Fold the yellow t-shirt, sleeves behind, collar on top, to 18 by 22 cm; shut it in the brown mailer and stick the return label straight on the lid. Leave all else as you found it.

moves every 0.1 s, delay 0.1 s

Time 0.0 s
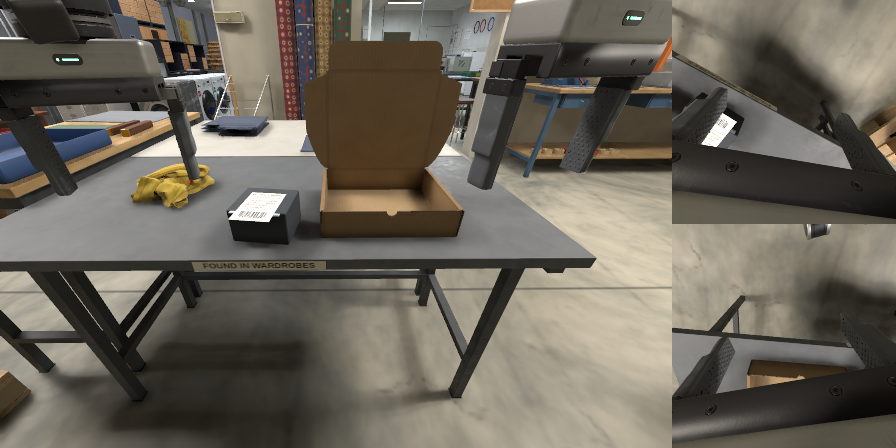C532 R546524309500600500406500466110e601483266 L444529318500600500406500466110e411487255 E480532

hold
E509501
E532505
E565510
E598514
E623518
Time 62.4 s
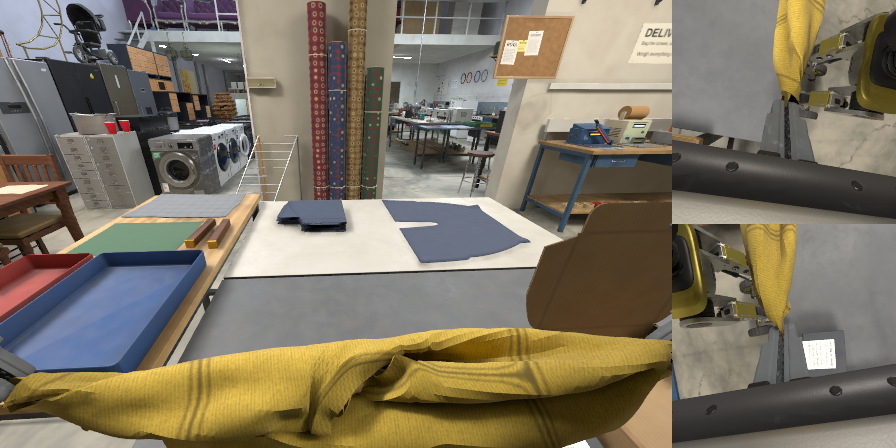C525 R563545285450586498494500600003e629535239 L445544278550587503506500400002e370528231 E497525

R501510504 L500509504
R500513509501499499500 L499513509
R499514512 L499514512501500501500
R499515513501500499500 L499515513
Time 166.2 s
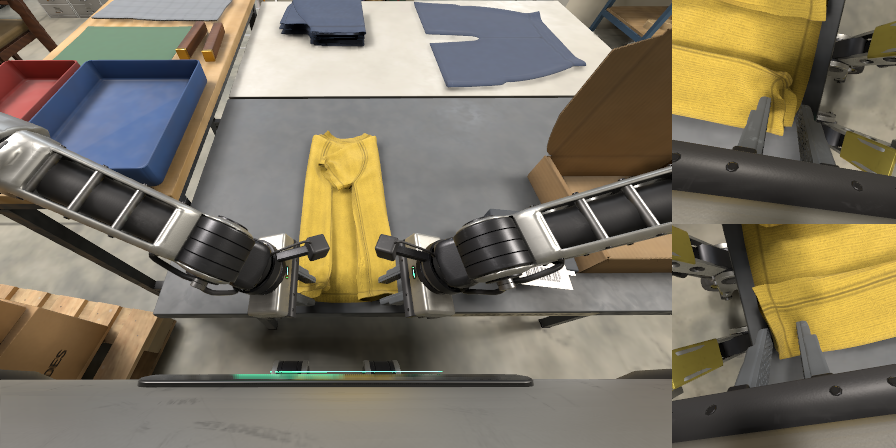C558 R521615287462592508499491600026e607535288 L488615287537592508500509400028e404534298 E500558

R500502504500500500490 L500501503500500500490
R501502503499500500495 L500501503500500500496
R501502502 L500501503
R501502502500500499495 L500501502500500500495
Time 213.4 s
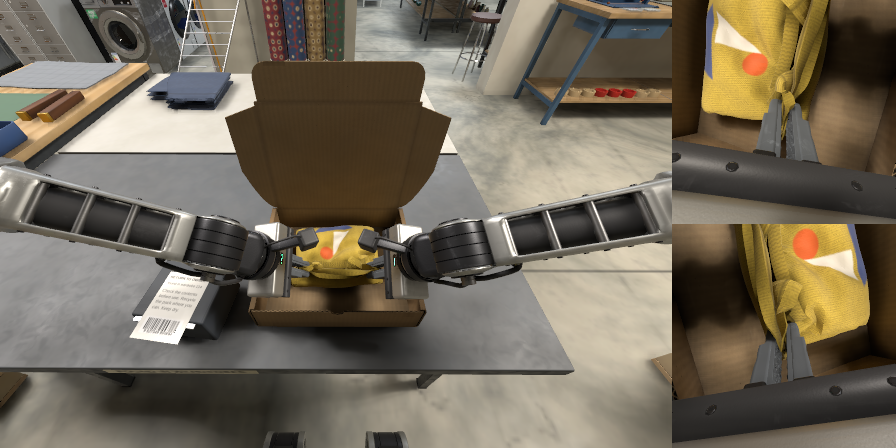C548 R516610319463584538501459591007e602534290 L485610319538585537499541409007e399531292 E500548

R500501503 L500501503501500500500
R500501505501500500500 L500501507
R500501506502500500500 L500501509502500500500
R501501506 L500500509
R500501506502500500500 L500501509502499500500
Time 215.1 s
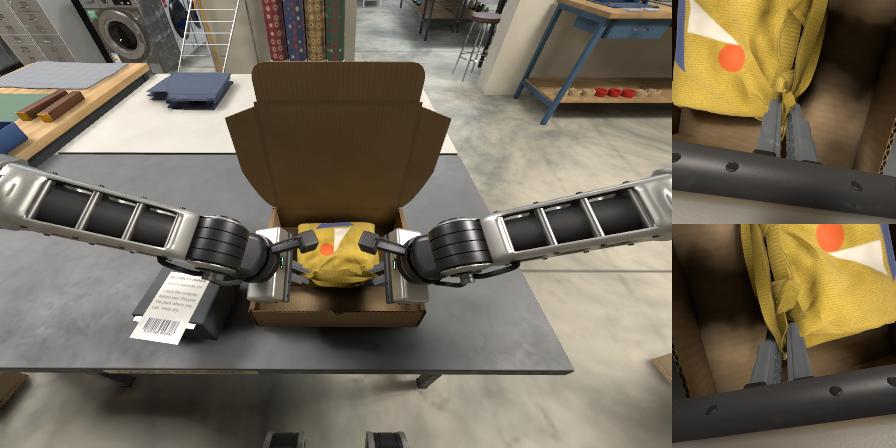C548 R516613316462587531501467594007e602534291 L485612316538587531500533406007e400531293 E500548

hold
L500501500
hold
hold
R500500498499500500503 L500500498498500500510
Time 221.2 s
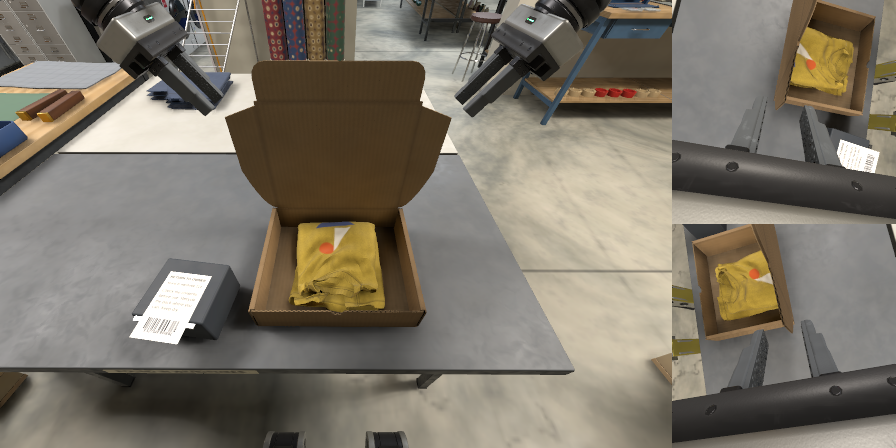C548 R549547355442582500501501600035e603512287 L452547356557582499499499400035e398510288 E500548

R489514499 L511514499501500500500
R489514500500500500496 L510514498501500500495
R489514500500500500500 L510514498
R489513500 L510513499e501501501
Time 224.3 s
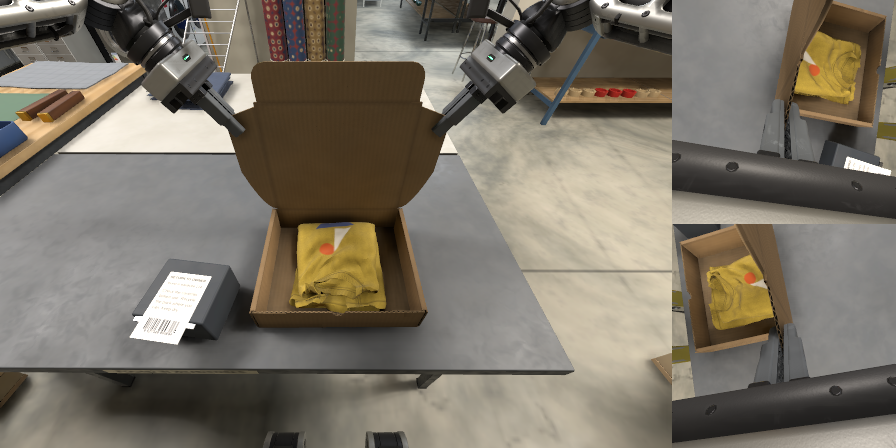C548 R542557355443582501501500600003e602515289 L459557354557582500501500400003e398513289 E500548

R499500494500517500500 L501500495500484500500
R499500495500517500500 L501500495500483500500
R499500496500516500500 L501500496500483500500
R499500496500516500500 L501500496500484500500
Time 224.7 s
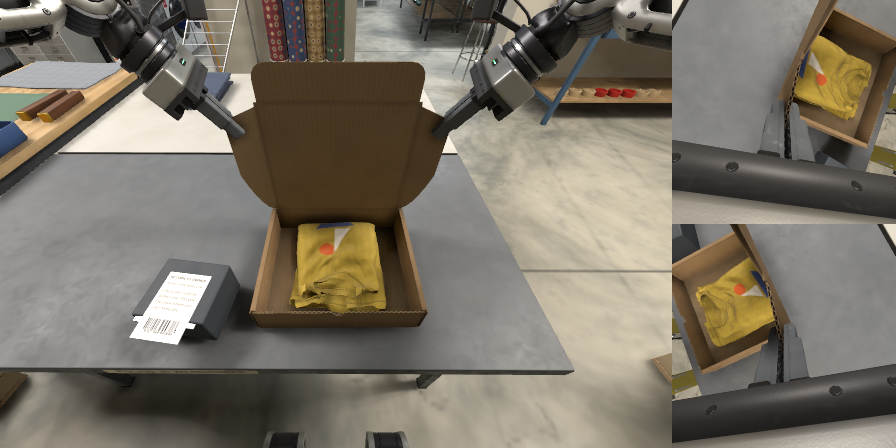C548 R541557353444582515525500597003e608513283 L460557352555582514524500403003e393511284 E500548

R498500496499517500500 L502500496500484500500
R498500496499517500500 L502500496500483500500
R498500496500517500500 L502500496500483500500e497488491
R497500496500517500500 L503500496500483500500e499486492
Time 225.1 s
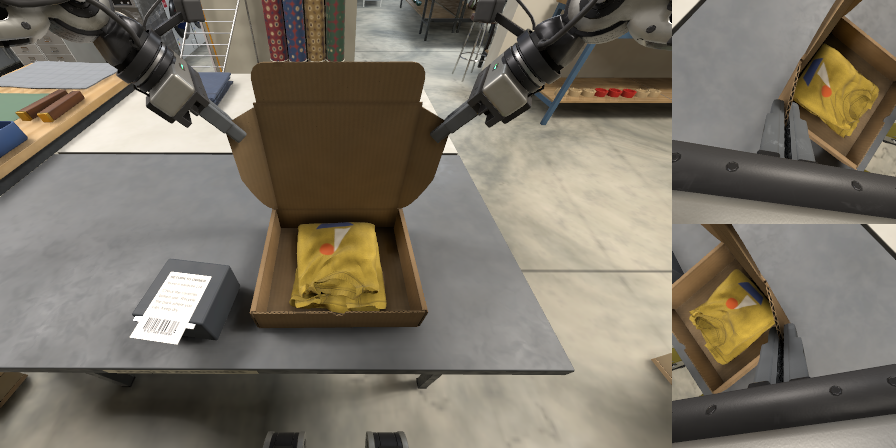C548 R541557351449582528548500588003e611511278 L460557351551582527547501412003e389508279 E500548

R497500496499517500500 L503500496499483500500e500487493
R497500497499517500500 L503500496499483500500e502487495
R497500497499516500500 L503500497500484500500
R497500497500516500500 L503500497500484500500
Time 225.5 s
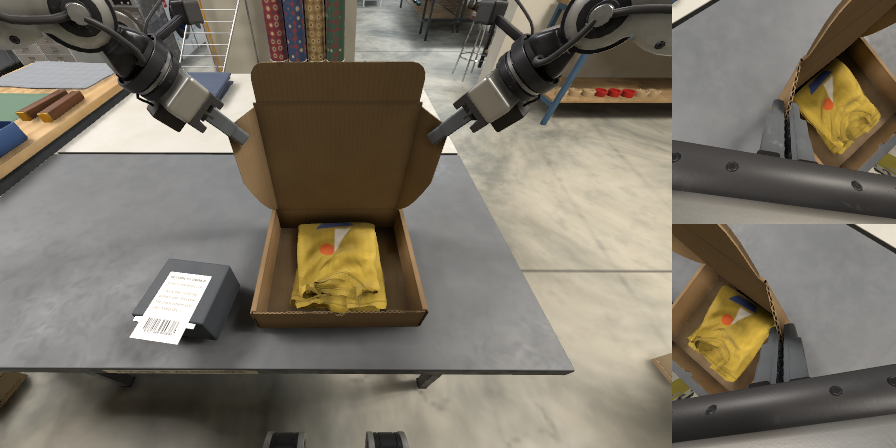C548 R540557349457582539568500574003e612507276 L461557349543582539567500426003e389503276 E500548

R496500497500517500500e493484499 L504500497500483500500e504493501
R496500497499517500500 L504500497499483500500e505494502
R496500497499517500500 L504500498499483500500e507494504
R496500498499517500500 L504500498500483500500e507496506
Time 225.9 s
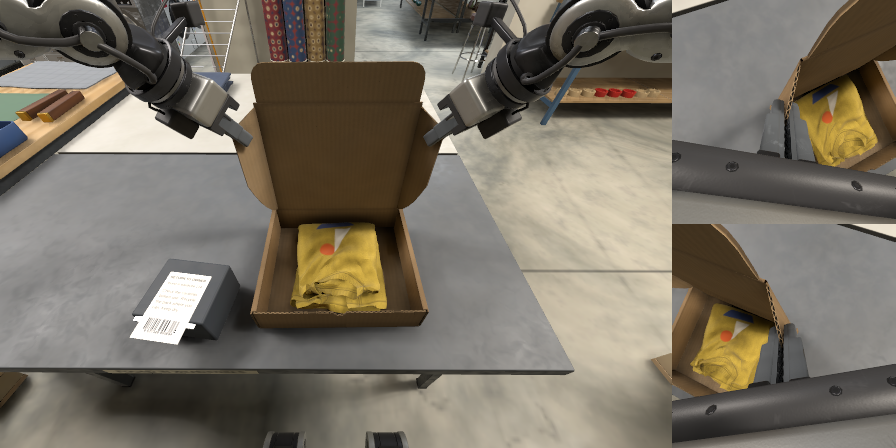C548 R538557348468582548583500555003e610501275 L463557348532582548583500444003e391499275 E500548

R496500498500517500500 L505500498500483500500
R495500498500517500500 L504500498500484500500
R495500498499516500500 L505500498500484500500
R495500499499516500500 L505500499499483500500
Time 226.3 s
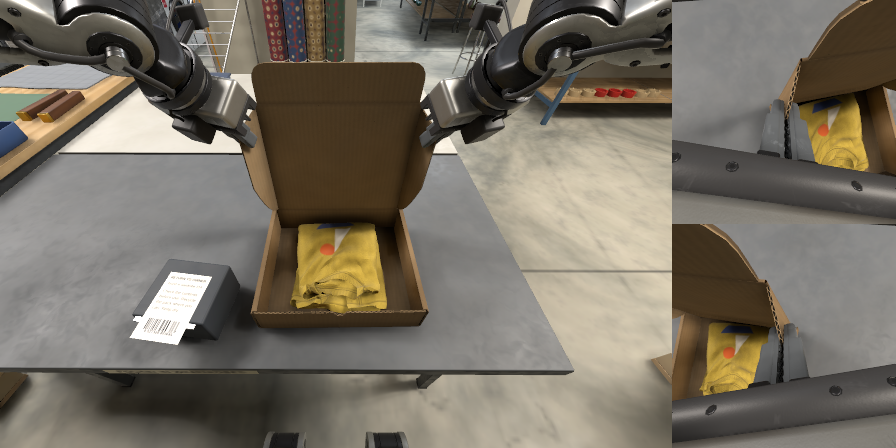C548 R536557347481581555594500533003e605496277 L465557347520581555594500466003e395496278 E500548

R495500499500516500500 L505500499499483500500
R495500499500516500500 L505500499500484500500
R495500499500517500500 L505500499500484500500
R495500500499517500500e478489509 L505500499500484500500e522489508
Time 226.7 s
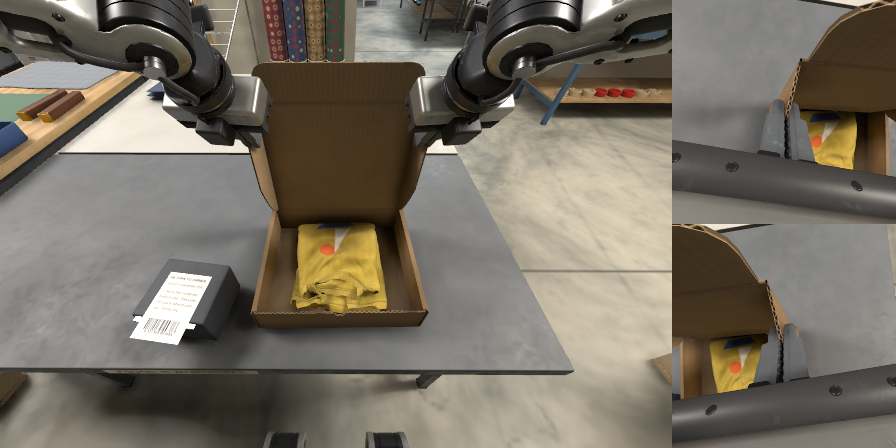C548 R534557347495581558600500509003e599492281 L467557346506582558599500490003e402492281 E500548

R495500500499516500500 L505500500499484500500
R495500500500516500500 L505500500500484500500
R495500500500516500500 L506500501500484500500
R495500501500516500500 L506500501500484500500
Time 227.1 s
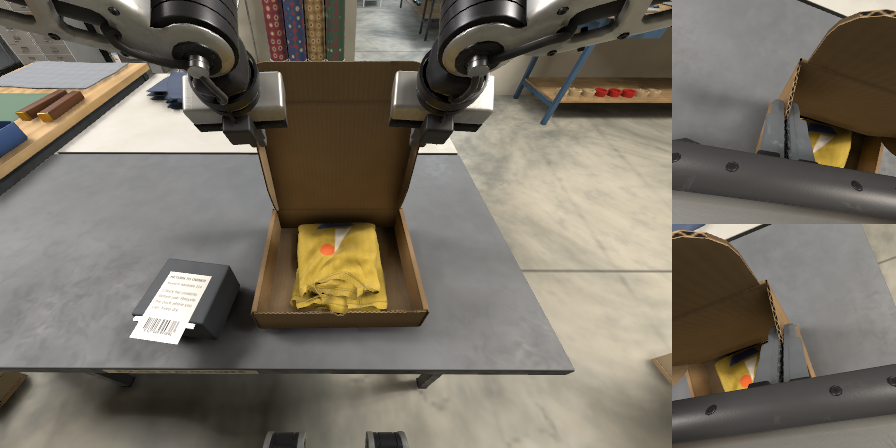C548 R532557347509582557599500484003e589488285 L469557346492582557599500514003e411488285 E500548

R495500501500516500500 L505500501500484500500
R495500501500515500500 L505500501500485500500
R496500501500509500500 L503500500500490500500
hold
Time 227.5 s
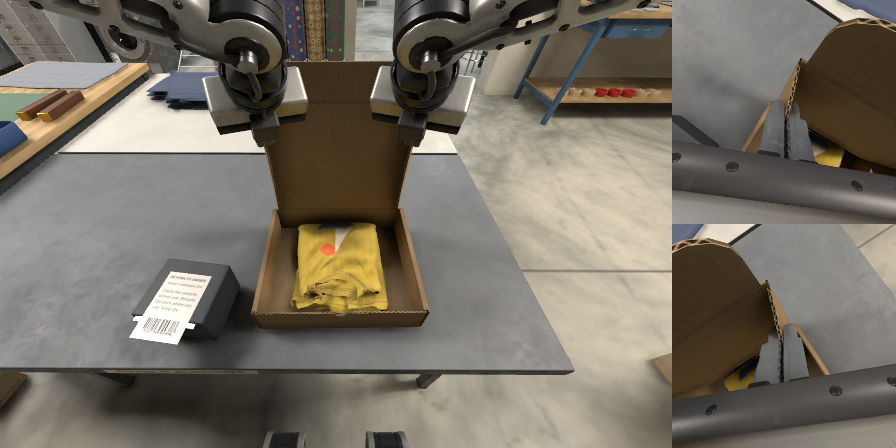C548 R531557347522582553593500462003e580486289 L471557347479582554593500536003e420487289 E500548

hold
hold
R499500500500500500512 L501500500500501500512
hold
hold
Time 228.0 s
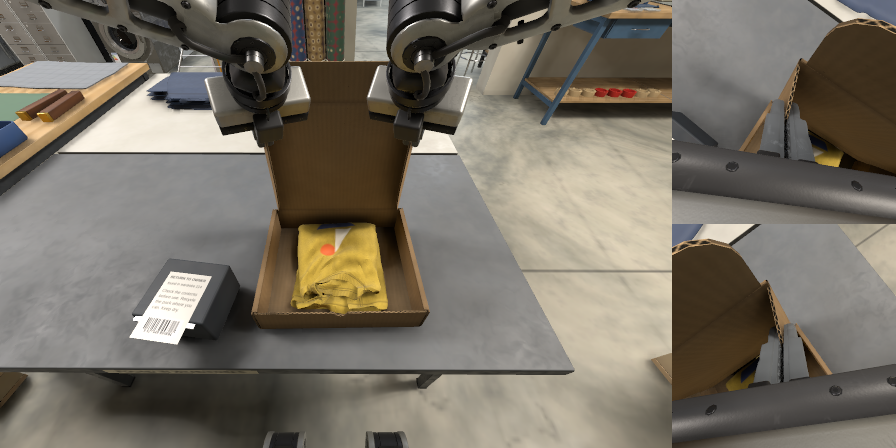C548 R530557347522582553592500461012e579486289 L471557347478582554593500537005e421486289 E500548

hold
R500500500500499501515 L500500500500500500515
hold
R500500500500500500515 L500500500500500500515
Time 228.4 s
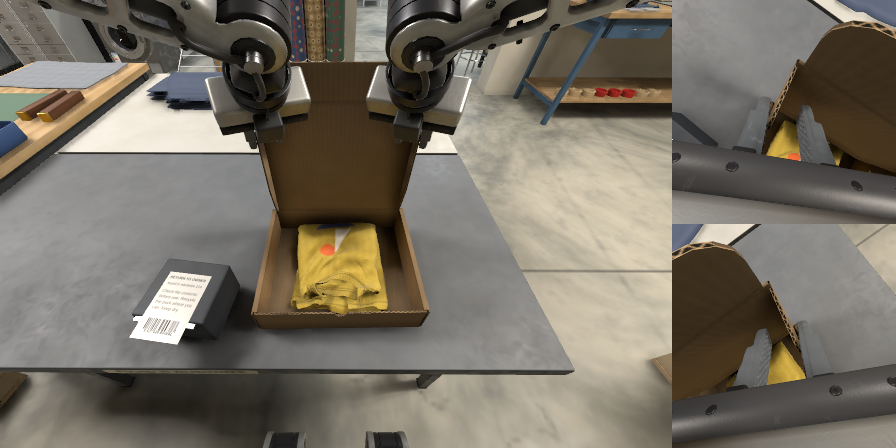C548 R530557347522582553592500462030e579486289 L471557347479582554593500537030e421486289 E500548

hold
R500500500500500500514 L500500500500500500515
hold
hold
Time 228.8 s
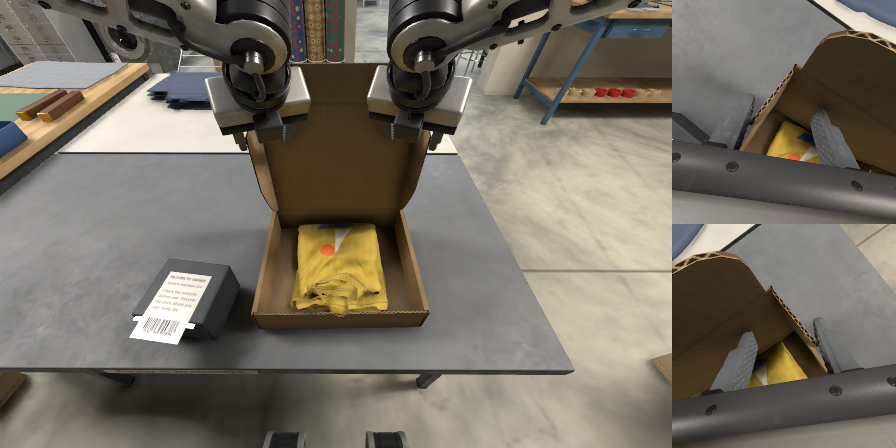C548 R530557347522582553592500462060e579486289 L471557347479582554593500537061e421486289 E500548

hold
R500495497500497500500 L499495498500503500500
R501490494500493500500 L498490495500507500500
R502488493500491500500 L498488493500509500500
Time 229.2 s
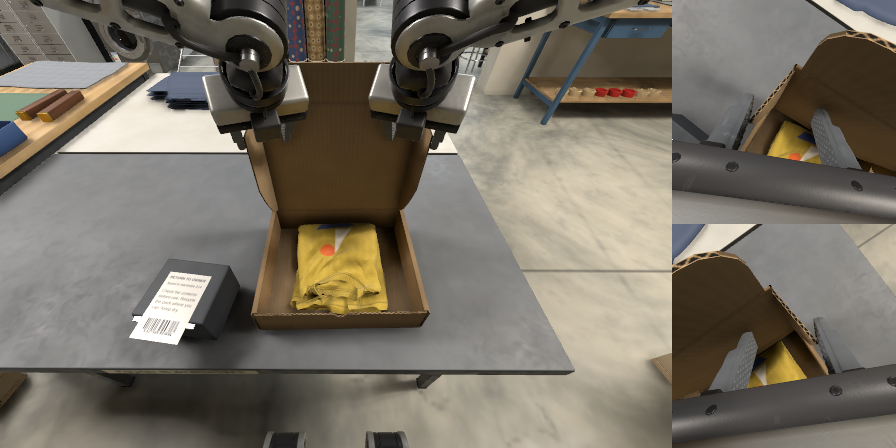C548 R531556347520582554594500465060e580486288 L470556346480582554594500534061e420486289 E500548

R502488494500491500500e512494489 L498488493500509500500
R502489494500491500500 L498489494500509500500
R503488493500491500500 L497488494500509500500
R509488493500489500500 L491488493499511500500
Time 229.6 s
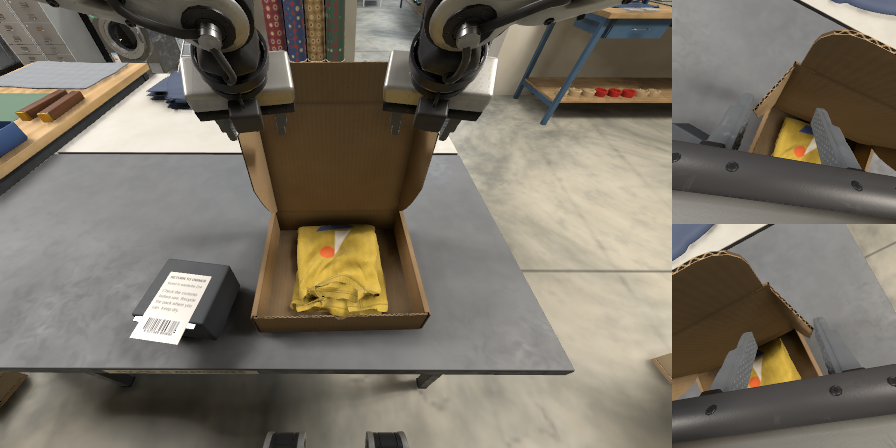C548 R532551344512582556598500478059e586484284 L469551343488581557598500521061e414485285 E500548

R516488493500487500500 L484488493499513500500e470502480
R519488493500485500500 L481488493500515500500
R519488492500485500500 L481488492500515500500
R519489492499485500500 L481489492500515500500
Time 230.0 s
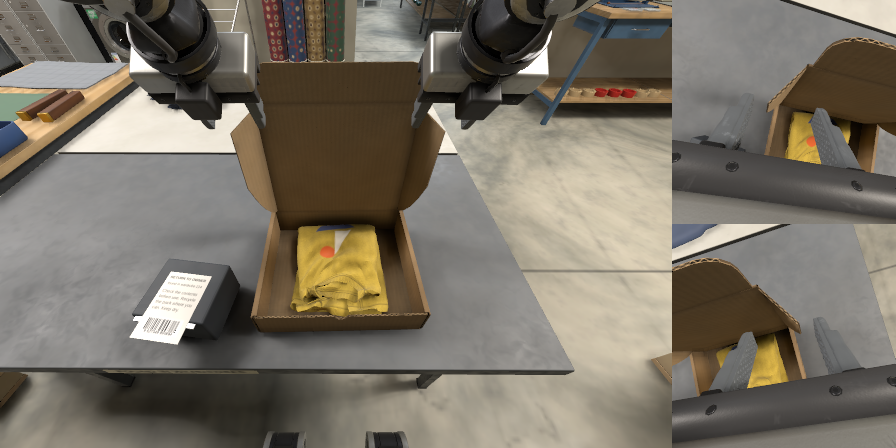C548 R538545341501582558600500498059e598486276 L463545340500582558600500501060e402486277 E500548

R519489492499485500500 L480488493500515500500
R520488492500485500500 L480488493500515500500
R518489492500486500500 L482489493500514500500
R511493495500491499500 L489493495500509500500
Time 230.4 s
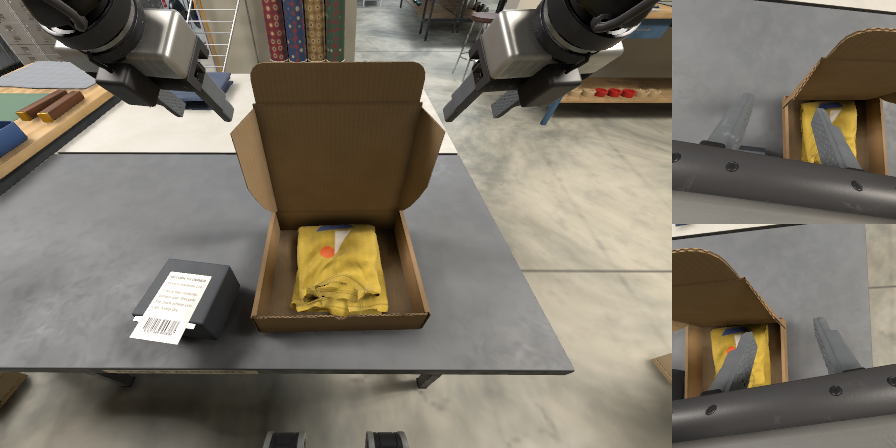C548 R546540337488582556598501520059e611493267 L454540337513582556598500478060e389493267 E500548

hold
R501500501500500500500
hold
hold
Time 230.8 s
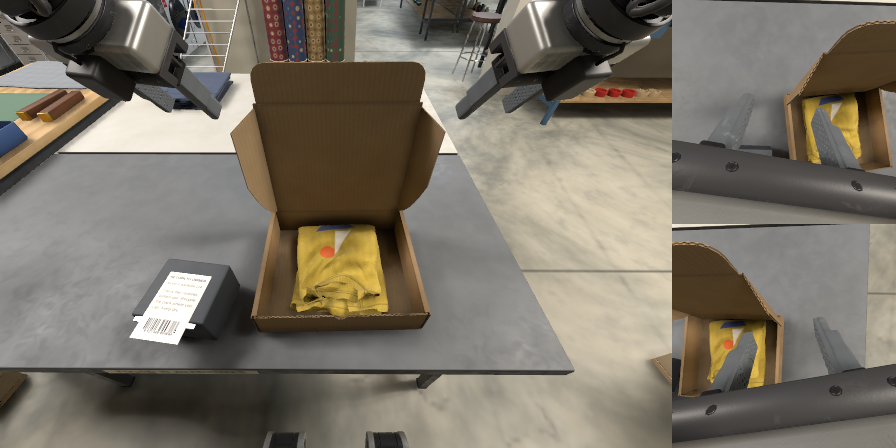C548 R548539337485582556597500525059e615496263 L453539336516582556596500473060e385496264 E500548

R494497504500493501500
R488494508501487501497
R486493510501484502500e498500505
R486493509501484502500
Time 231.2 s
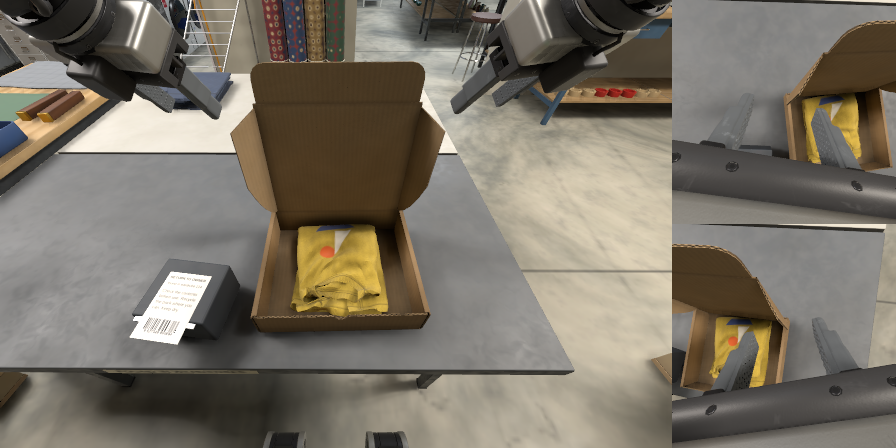C548 R545537339478581554593501537056e614497264 L453539336515582556596500473060e385496264 E500548

R486493508501484502500
R486493508502484502496
R486492509502483502500
R486493509501483502500
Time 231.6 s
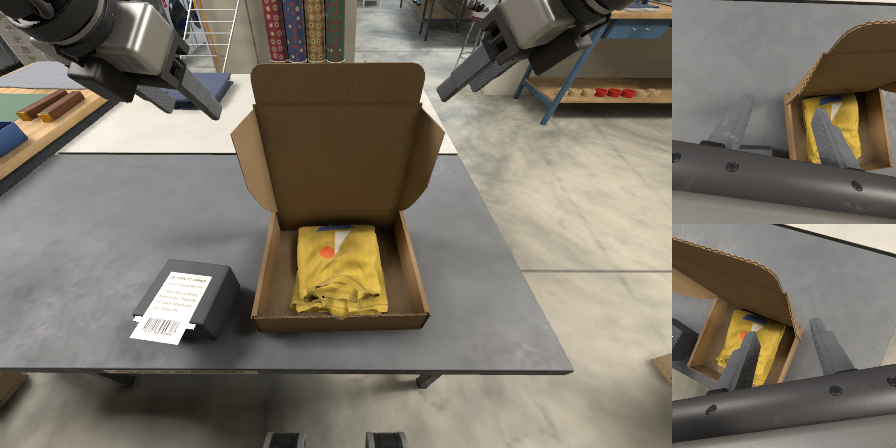C548 R539535342463579548581503558052e613498267 L453539336515582556596500473060e385496264 E500548

R486493508501484503500
R487493508501484503497
R487492508501484502500
R487493508502484502500
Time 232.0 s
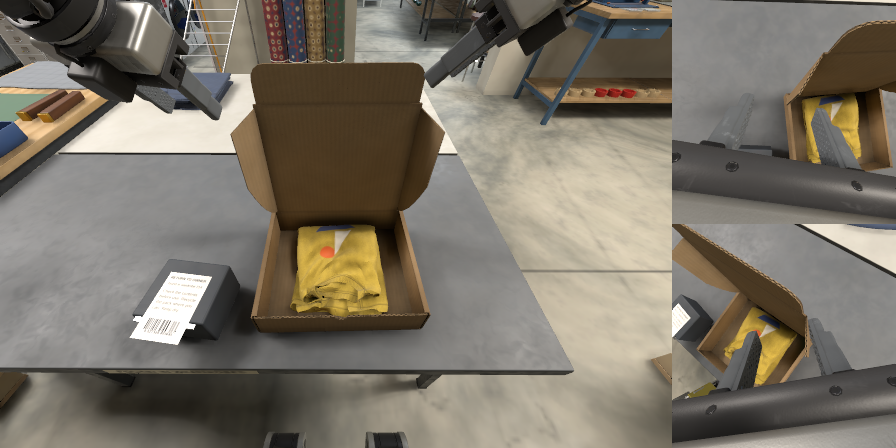C548 R533531346449577538564505576049e611500273 L453539336515582556596500473060e385496264 E500548

R487493507502484502500
R487493507501484502496
R487492508501484502500
R487493508501484502500
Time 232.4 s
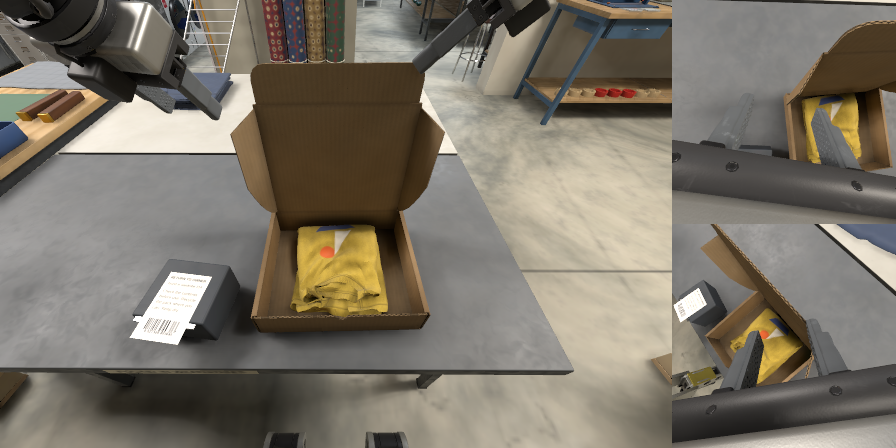C548 R528528349439575526544505590045e607502280 L453539336515582556596500473060e385496264 E500548

R487493507502483502500
R488493507502483502496
R488493507501484502500
R488493507501484502500e477500516
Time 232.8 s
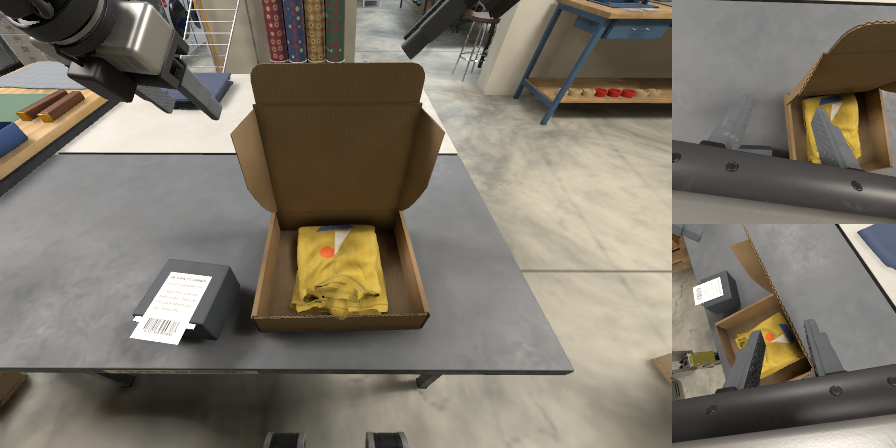C548 R522525352432573512521504598041e600504287 L453539336515582556596500473060e385496264 E500548

R488493507501484502500
R487495507501485502495
R482507504501491501500
R477519501501497500497
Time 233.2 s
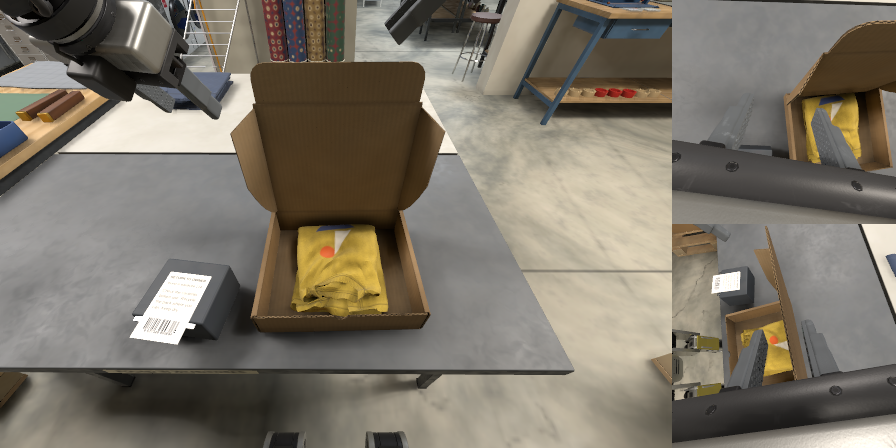C548 R517523355429571497498503600036e589504295 L453539336515582556596500473060e385496264 E500548

R475525499500500500500
R474526498500501501497
R474527499
R476525499500500500500
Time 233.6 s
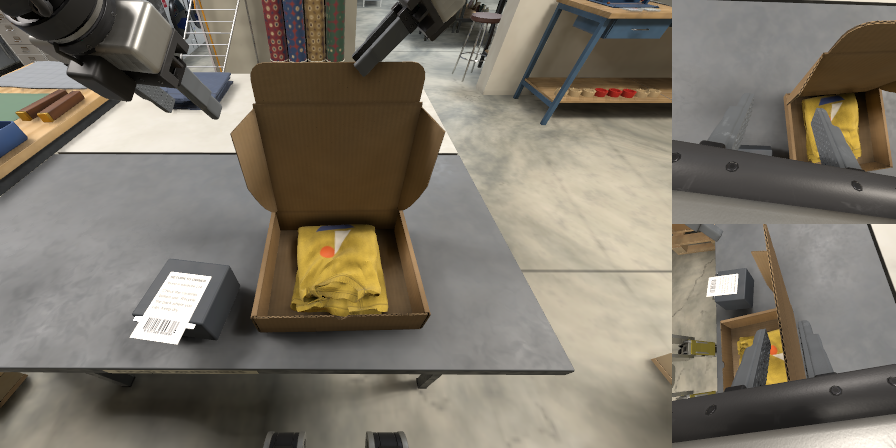C548 R506533355429570497497502600030e585508298 L453539336515582556596500473060e385496264 E500548

R485515499
hold
hold
hold
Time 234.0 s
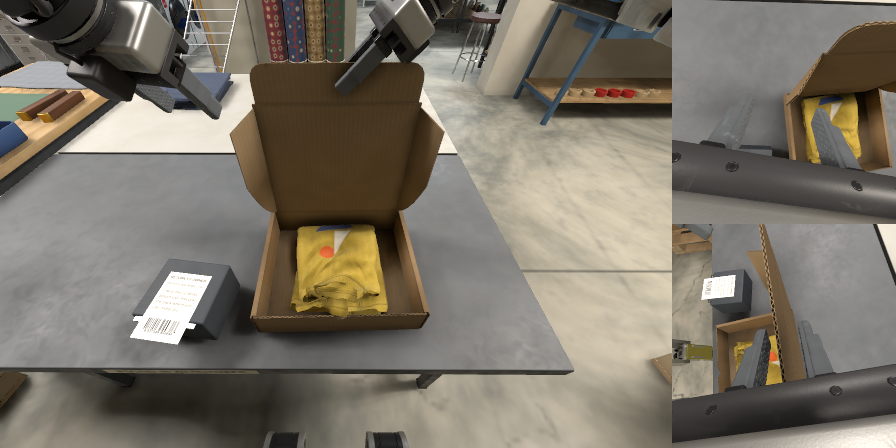C548 R501538354429571496497502600030e583511300 L453539336515582556596500473060e385496264 E500548

hold
R500501500500500500477
hold
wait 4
R500501501506500501500
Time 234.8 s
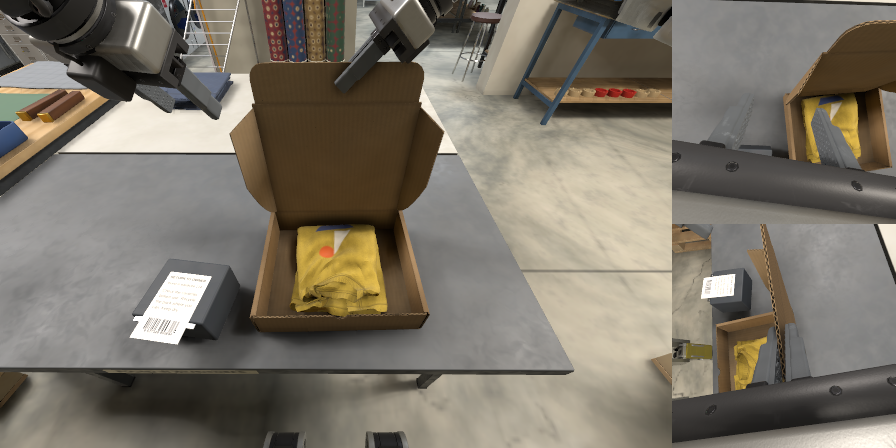C548 R501538354430571496497502600005e583510300 L453539336515582556596500473060e385496264 E500548

R500501501512500501500
R500501500515500501500
R500502501515501501500e516496491
R500502501515501502500
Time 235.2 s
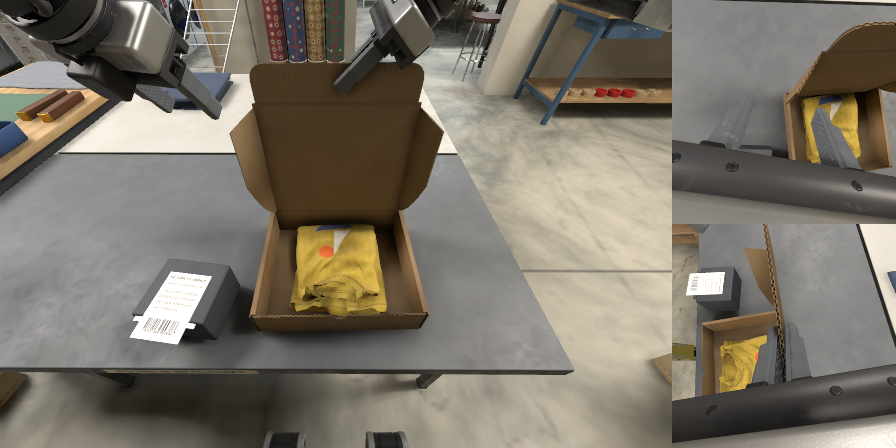C548 R501538354430571506497488599005e587510298 L453539336515582556596500473060e385496264 E500548

R500503501515501501500
R500504501515500501500
R500504502515500501500
R501505502515501501497
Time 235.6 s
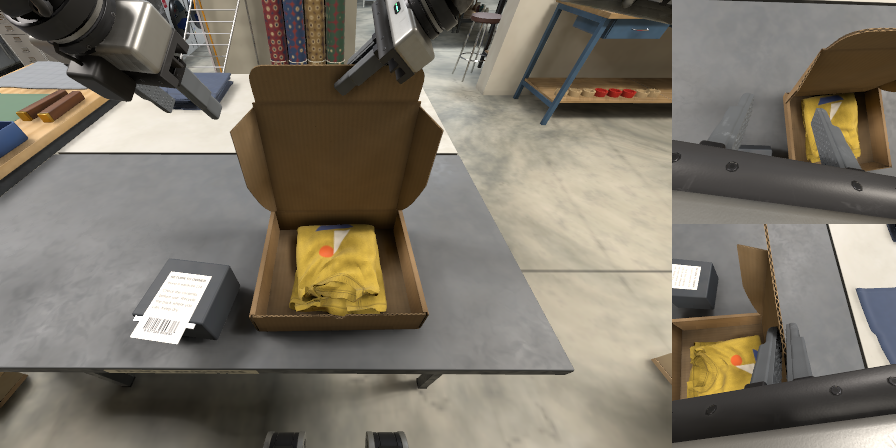C548 R500538354429567521497467594007e592509294 L453539336515582556596500473060e385496264 E500548

R501505502516501501500
R500504502516500501505
R500505502516500501500
R500506502515500501500
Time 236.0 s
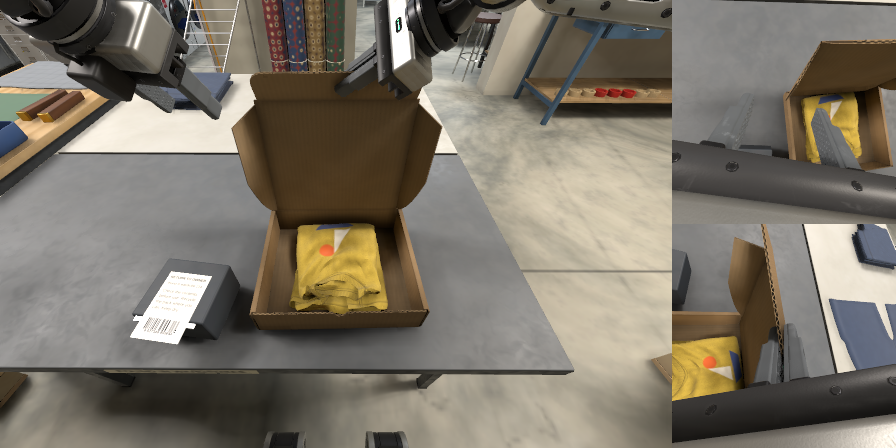C548 R501539355429560536498447585006e597508291 L453539336516582556596500473060e385496264 E500548

R501507502515500501497
R501508502515500501500e505495494
R500505502515500501505
R500506502514500501500
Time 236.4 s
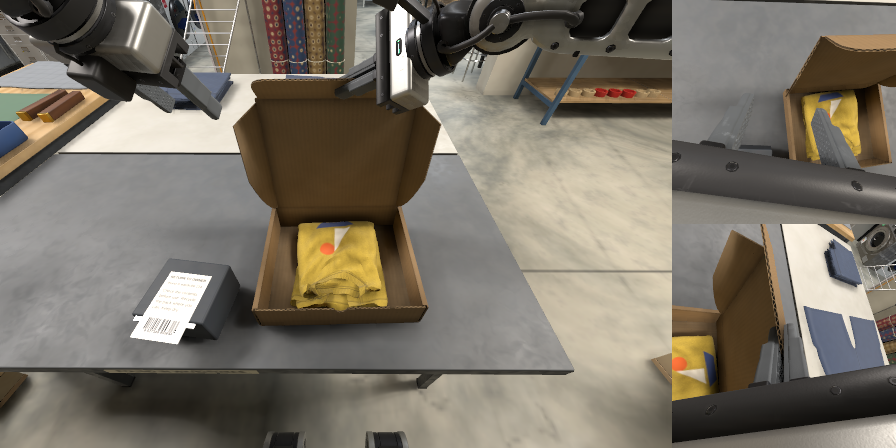C548 R501540355429550549498429571003e600507288 L453539336515582556596500473060e385496264 E500548

R500507502514499501500
R500509501514499501500
R500508502514499501500
R500507503515500501500
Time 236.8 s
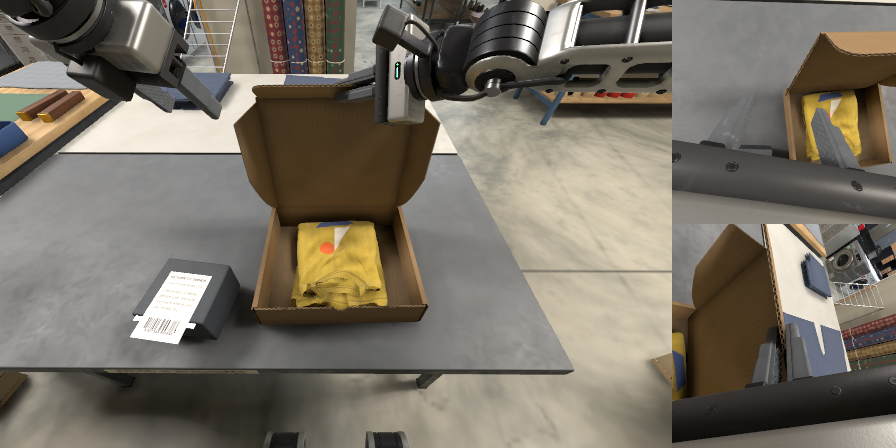C548 R501541355428538558498416554006e602510288 L453539336516582556596500473060e385496264 E500548

R500507503515500501500
R500507503515499501500
R500507504515499501500
R500507504515500502500e500548497
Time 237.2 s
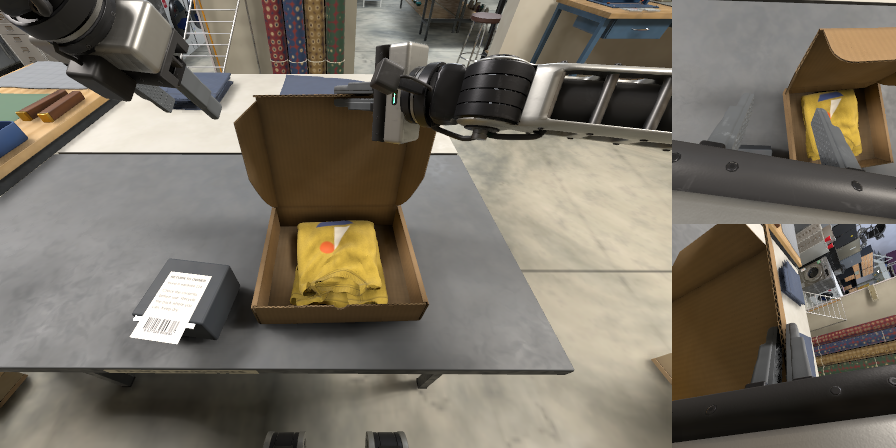C548 R500543356428524565498406534006e605526289 L453539336515582556596500473060e385496264 E500548

R500507504514500501500e498551495
R499507504514500501500e494557492
R499507504515500501500e489561488
R501507505515500501500e485559485
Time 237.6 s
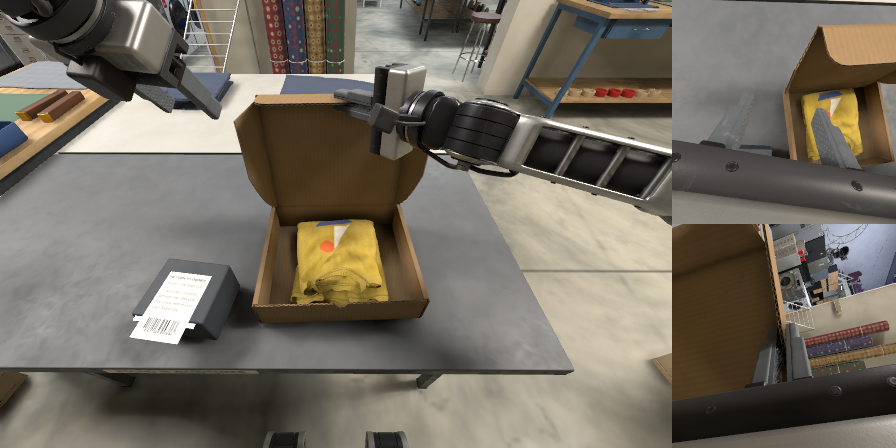C548 R500544357427509568500401513006e604546287 L453539336515582556596500473060e385496264 E500548

R502508505515500500500e483552484
R502508506515500500500e483543485
R502508506514501501500e484535486
R502508506514501501500e485527488
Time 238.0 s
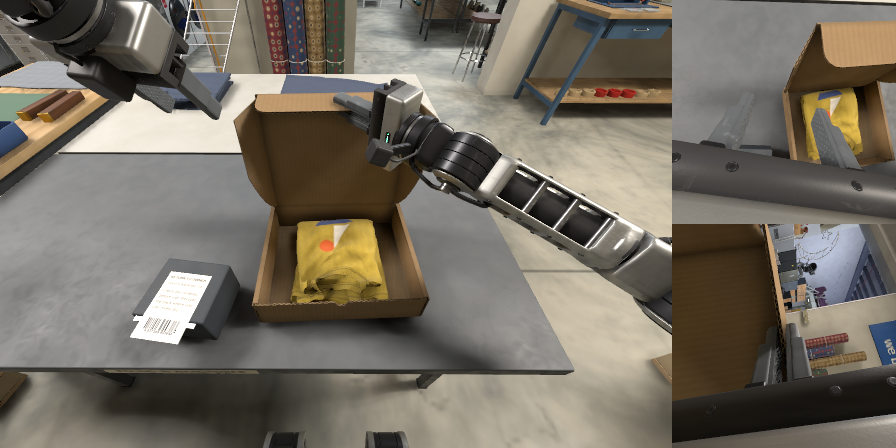C548 R500546359427493568500401490006e597568281 L453539336516582556596500473060e385496264 E500548

R502509506514501500500
R502509506514501500500
R502509506513501500500
R502508505508501499500
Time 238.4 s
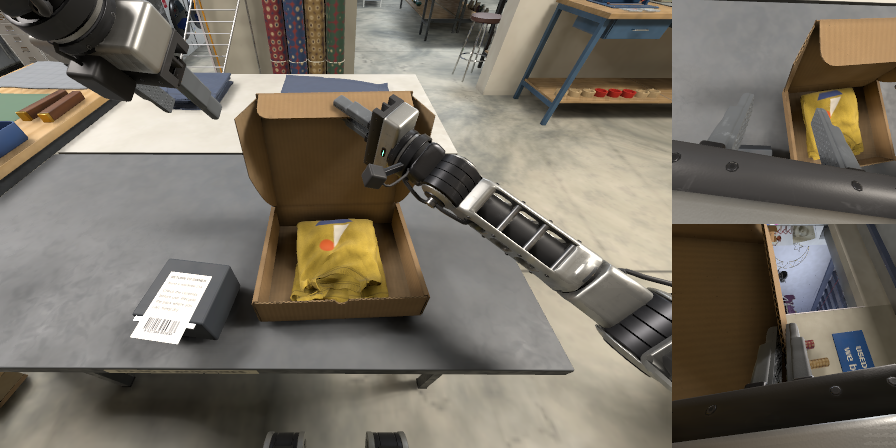C548 R500548360427477565502405468006e591577277 L453539336515582556596500473060e385496264 E500548

hold
hold
hold
R502504500493501499500
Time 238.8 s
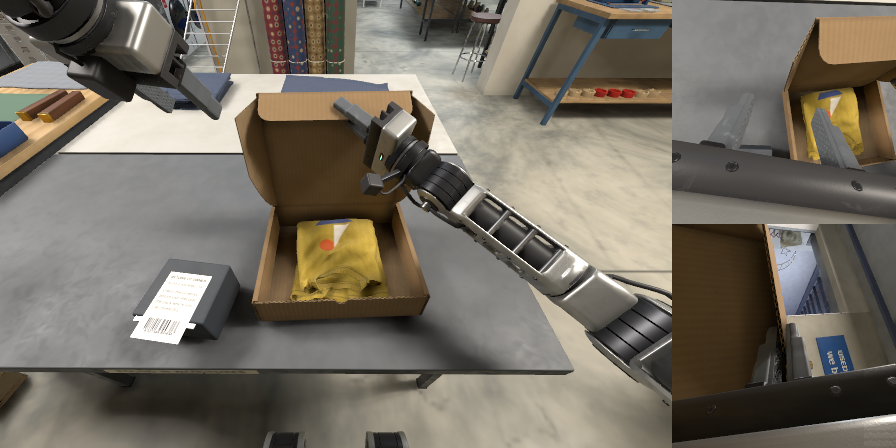C548 R500548361427471563502408460007e590579276 L453539336515582556596500473060e385496264 E500548

R502502498487501499500
R502501498485500499500e506495501
R502500498485500499500
R501500497485500499500
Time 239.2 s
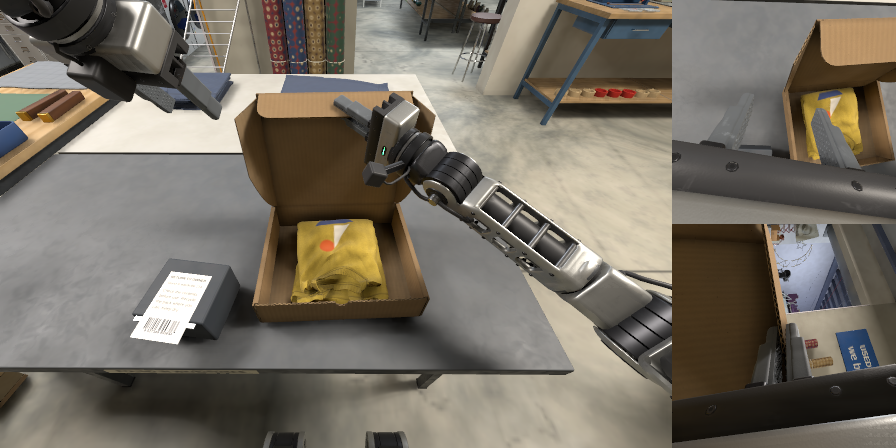C548 R500547360427482566501403475006e592577277 L453539336515582556596500473060e385496264 E500548

R501499497485501499500e498500502
R501499498485501499500
R501499498486500499500
R501499498486500499500
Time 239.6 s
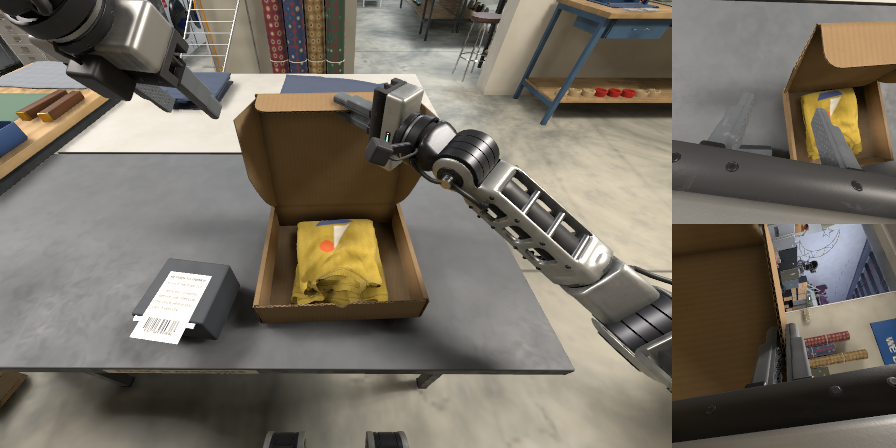C548 R500545358428497569500400496006e591576278 L453539336515582556596500473060e385496264 E500548

R501498497485500500500
R500498498485500500500
R500498498486500499500
R500498498486500499500
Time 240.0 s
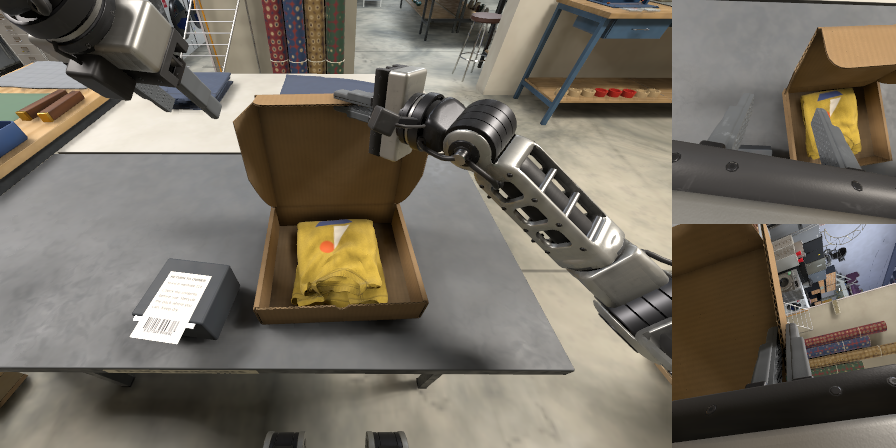C548 R500544357427512568500401517006e591573281 L453539336515582556596500473060e385496264 E500548

R500497497486500500500
R500497498486500500500
R500497498486500499500
R500497498487500499500
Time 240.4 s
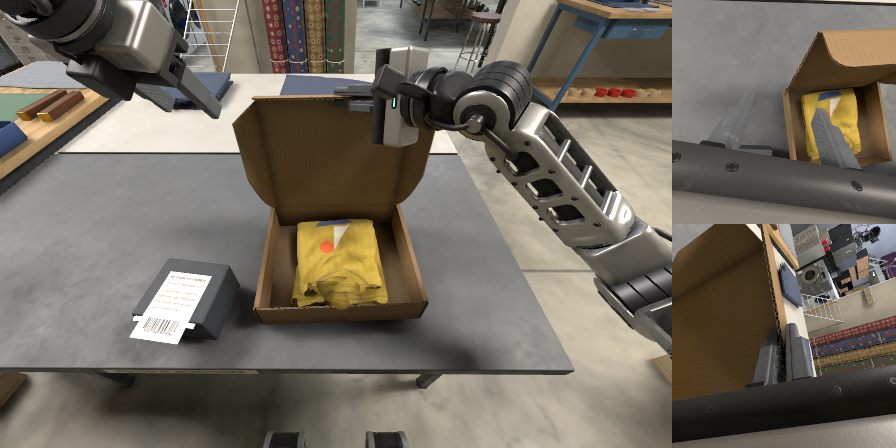C548 R500543355428526564499407537006e591568286 L453539336515582556596500473060e385496264 E500548

R500497498488500500500
R500498499492500500500
hold
hold
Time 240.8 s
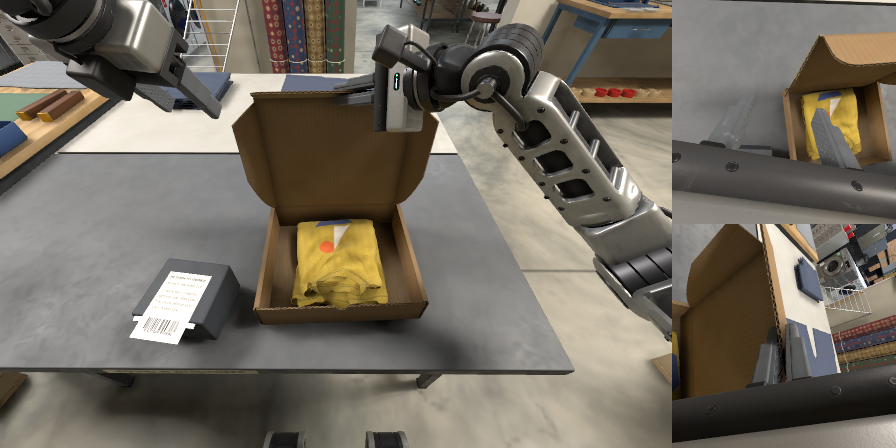C548 R500542355428536559499413550006e589564289 L453539336515582556596500473060e385496264 E500548

hold
R502499499500500500512
R504498497500500500525
R505498496
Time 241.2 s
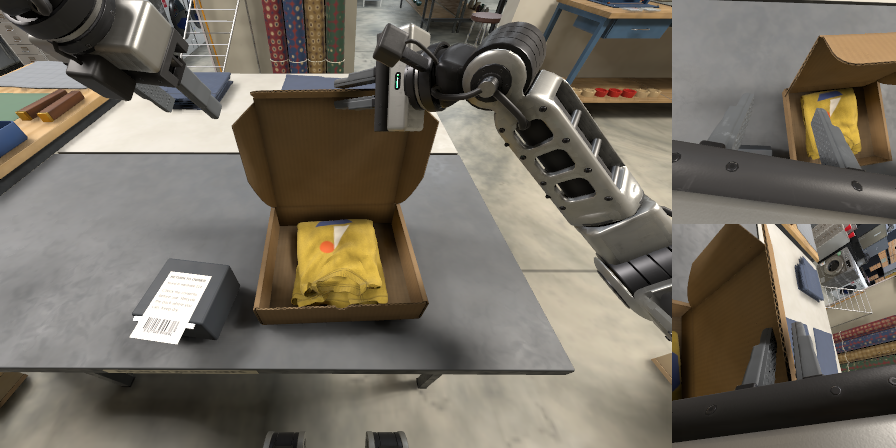C548 R501542354428536559499413550030e590563289 L453539336515582556596500473060e385496264 E500548

R507497494500500500507
R515491487499500500500
R525486480497500500507
R530483477496500500500
